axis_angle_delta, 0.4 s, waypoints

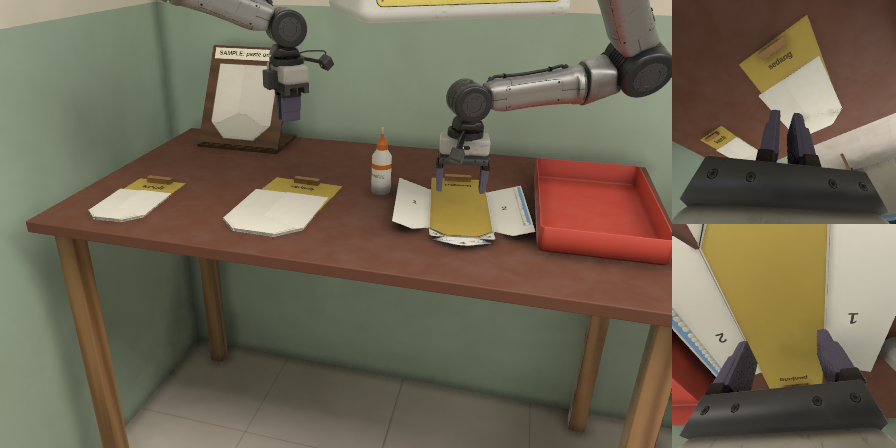R 204 -155 55, 1 0 -100, 39 92 0, 75. L 372 167 180, -1 0 -100, -97 -23 1, 13. Base. Camera -850 379 516, 87 -22 -43, -25 -97 0

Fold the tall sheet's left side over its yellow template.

right position: -0.2 -0.2 -4.3; rotation: -0.03 0.11 0.99 0.1
left position: 0.0 0.0 0.0
base: 0.0 0.0 0.0
